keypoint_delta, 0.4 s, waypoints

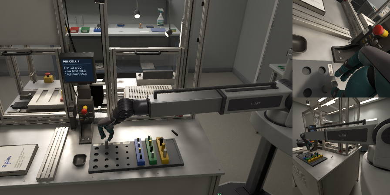R -180 739 917, 0 100 1, -84 0 54, 20, tips 15 30 122, 24 65 123, 7 65 123, -9 31 78, -18 32 70. Base. Camera 1718, 1 49 87, 100 -2 0

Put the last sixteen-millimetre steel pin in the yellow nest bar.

R500524499491500506509500494t500505500i500494499m500494500r500500500l500500500 B500500500
